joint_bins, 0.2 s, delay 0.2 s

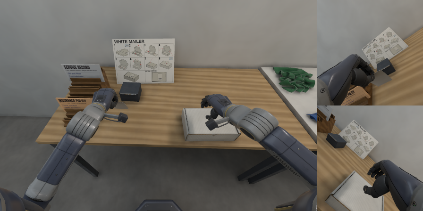R joints 78 60 -92 125 32 -57 37, 478 -204 983, 33 7 -94, 92 20 34, 35, tips 15 22 124, 21 72 125, 4 72 125, -12 72 122, -27 74 109. L joints 70 33 -85 121 2 -59 35, 528 196 988, 52 -1 -85, -85 1 -52, 0, tips 15 -40 124, 20 -51 125, 4 -52 125, -12 -47 121, -28 -50 109. Torso joints 581. Base. Head 0 49. Camera 110 0 1440, 66 0 -75, 0 -100 0

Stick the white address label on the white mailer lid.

128 128 127 128 127 128 128 92 128 128 128 128 128 128 128 128 128 128 128 128 128 128 128 126 131 132 134 134 115 130 0 128 128 128 128 128 128 128 128 128 128 128 128 128 128 128 129 128 128 128 128 128
